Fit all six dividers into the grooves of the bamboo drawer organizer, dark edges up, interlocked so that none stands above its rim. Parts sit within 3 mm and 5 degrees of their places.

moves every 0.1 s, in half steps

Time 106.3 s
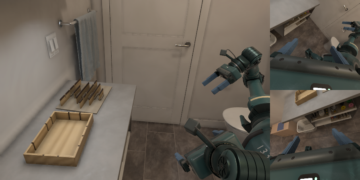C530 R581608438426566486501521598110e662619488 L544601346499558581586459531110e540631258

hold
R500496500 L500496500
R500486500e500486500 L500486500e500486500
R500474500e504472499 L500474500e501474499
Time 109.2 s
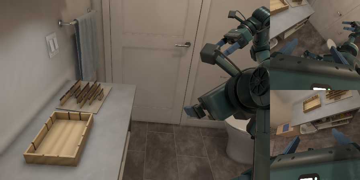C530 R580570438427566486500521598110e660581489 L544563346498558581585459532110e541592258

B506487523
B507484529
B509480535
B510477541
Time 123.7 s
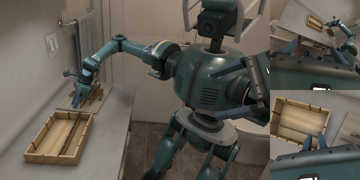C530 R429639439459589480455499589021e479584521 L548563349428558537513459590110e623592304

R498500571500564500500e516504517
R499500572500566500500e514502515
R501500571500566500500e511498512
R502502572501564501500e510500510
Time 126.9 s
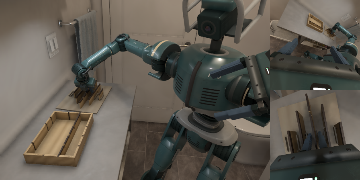C530 R433659507508587550599500485021e484584525 L548563349428558537513459590110e623592304

R500500500500500500479
hold
hold
hold
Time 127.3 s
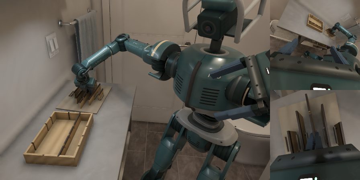C530 R433659507508587550599500485005e484584525 L548563349428558537513459590110e623592304

hold
hold
R500496500
R500476500e505506506
R500452500e511504512
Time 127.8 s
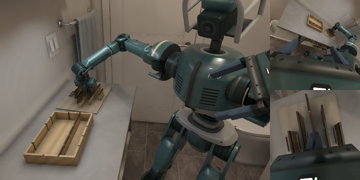C530 R433658507508586550599500485004e484585525 L547563349428558537513459590110e622593304

R500430500e515500510
R499422496500496500500e511500509
R494432473500476500500
R486452450501454501500
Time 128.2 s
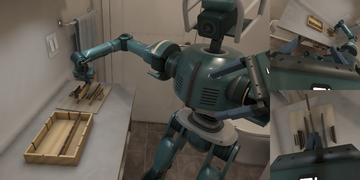C530 R432642504504587549600500492004e487585527 L548563349428558537513459590110e623592304

R483472439503442500500
R483486439500438500500
R483492439500438500500
R482494437500436500500
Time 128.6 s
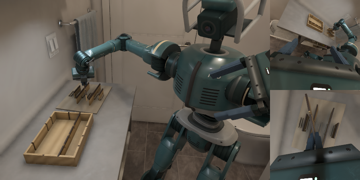C530 R429638493485587548595500531004e485584525 L547563349428558537513459590110e622592304

R483496436499436501500
R483498436499436501500
R486500436500438500500
R485500434500438500500
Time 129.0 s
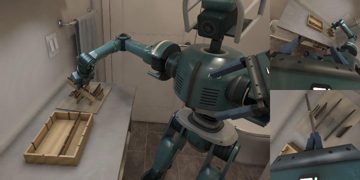C530 R425637477463587533566499575004e483584524 L548563349428558537513459590110e622592304

R488500435499438499500
R488498435497436500500
R489498433499436501500
R488498432500436500500
